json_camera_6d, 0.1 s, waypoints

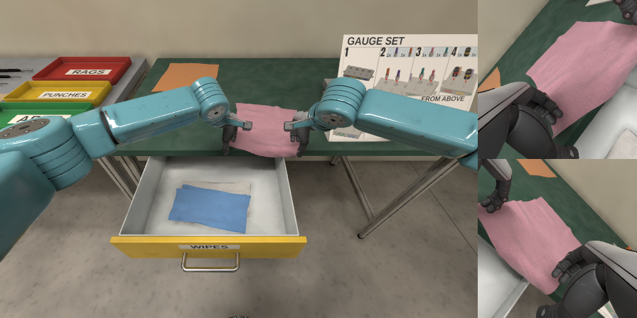R 165 -39 579, 0 70 72, 0 -72 70, 46, tips 15 16 124, 21 77 125, 4 78 125. L -30 -45 629, -3 74 67, -21 66 -73, 48, tips 15 -16 124, 21 -79 126, 4 -78 126. Base. Head 0 49. Camera 1311, 0 -66 -75
{"right": {"position": [0.165, -0.039, 0.579], "rotation": [-1.000, 0.002, -0.005, -0.005, -0.719, 0.695], "gripper": 0.046, "thumb": [0.015, 0.016, 0.124], "index": [0.021, 0.077, 0.125], "middle": [0.004, 0.078, 0.125]}, "left": {"position": [-0.030, -0.045, 0.629], "rotation": [0.977, 0.161, -0.138, -0.210, 0.655, -0.725], "gripper": 0.048, "thumb": [0.015, -0.016, 0.124], "index": [0.021, -0.079, 0.126], "middle": [0.004, -0.078, 0.126]}, "base": [0.000, 0.000, 0.000], "head": [0.000, 0.850]}

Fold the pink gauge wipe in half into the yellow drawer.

{"right": {"position": [0.165, -0.039, 0.578], "rotation": [-1.000, 0.002, -0.004, -0.005, -0.719, 0.695], "gripper": 0.047, "thumb": [0.015, 0.016, 0.124], "index": [0.021, 0.078, 0.126], "middle": [0.004, 0.078, 0.125]}, "left": {"position": [-0.031, -0.042, 0.628], "rotation": [0.977, 0.162, -0.137, -0.210, 0.649, -0.731], "gripper": 0.046, "thumb": [0.015, -0.016, 0.124], "index": [0.021, -0.077, 0.126], "middle": [0.004, -0.079, 0.126]}, "base": [0.000, 0.000, 0.000], "head": [0.009, 0.853]}
